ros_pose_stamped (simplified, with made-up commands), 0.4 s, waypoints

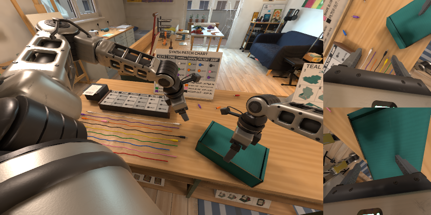R 458 20 93, -14 -1 -99, 99 4 -14, 99. L 439 246 176, 43 -11 -89, -62 -76 -21, 85. Base. Head 43 42. Camera 100 57 525, 54 51 -67, 68 -73 0
right_pose: {position: {x: 0.4582, y: 0.0195, z: 0.0932}, orientation: {x: -0.691, y: -0.719, z: 0.050, w: 0.047}}
right_gripper: {position: 0.0994}
left_pose: {position: {x: 0.4386, y: 0.2456, z: 0.1762}, orientation: {x: -0.910, y: 0.346, z: -0.228, w: 0.027}}
left_gripper: {position: 0.0848}
base: {forward: 0.0000, left: 0.0000, turn_left: 0.000}
head: {pan: 0.751, tilt: 0.735}

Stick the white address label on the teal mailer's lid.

right_pose: {position: {x: 0.4636, y: -0.0302, z: 0.1532}, orientation: {x: -0.773, y: -0.635, z: 0.003, w: 0.003}}
right_gripper: {position: 0.0998}
left_pose: {position: {x: 0.3991, y: 0.3318, z: 0.1662}, orientation: {x: -0.902, y: 0.353, z: -0.226, w: 0.107}}
left_gripper: {position: 0.0301}
base: {forward: -0.0001, left: 0.0000, turn_left: 0.000}
head: {pan: 0.748, tilt: 0.735}
